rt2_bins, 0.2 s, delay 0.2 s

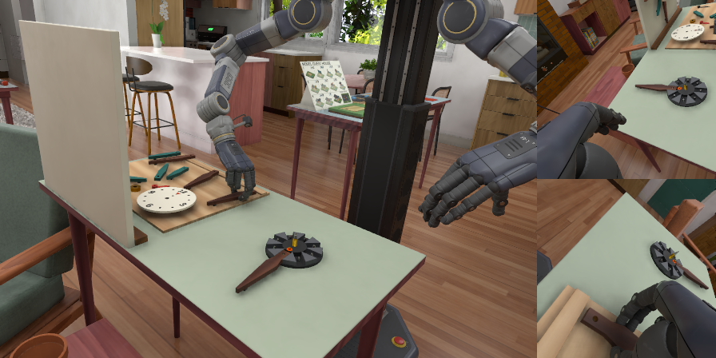R 357 -180 803, 4 0 -100, 7 100 0, 23, tips 15 27 124, 24 65 125, 6 65 125, -10 41 66, -22 39 59. L 419 370 984, -16 -20 -97, -77 64 0, 96, tips 15 12 123, 21 -106 124, 4 -106 125, -13 -107 122, -28 -104 102. Base. Camera 1006 496 1217, -70 -62 -37, -68 73 6

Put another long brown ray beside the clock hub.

0 131 134 143 128 128 112 236 128 128 128 128 128 128 128 128 128 128 128 127 128 129 127 128 128 128 128 128 128 0 128 128 128 128 128 128 128 128 128 128 128 128 128 128 128 128 128 128
